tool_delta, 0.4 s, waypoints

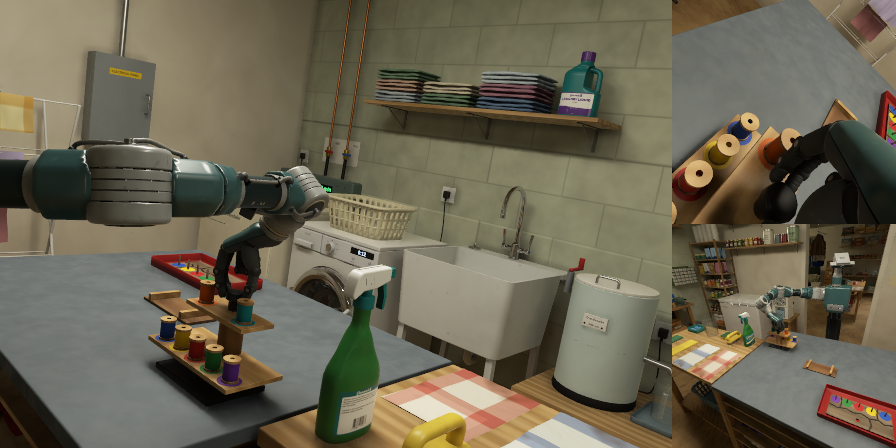R -136 294 983, 0 100 -1, -82 1 57, 30, tips 15 24 124, 24 69 126, 6 69 126, -10 40 66, -21 39 59. Base. Camera 454, 2 15 99, 99 -15 0

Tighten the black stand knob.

R500502500499500600482t502513497i499494498m500495498r500500496l500500497 B500500500
